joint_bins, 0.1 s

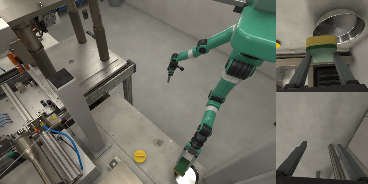R joints -9 35 19 0 -55 8, 371 -144 765, 0 0 -100, 0 100 0, 80. L joints 90 -16 107 9 -45 -12, 28 564 907, 11 73 -68, -99 15 -1, 51. Torso joints 404. Base. Camera 142 897 1946, 28 -52 -81, -88 -48 0

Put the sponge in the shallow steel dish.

128 128 128 128 128 128 255 135 131 124 131 128 124 159 128 128 128 128
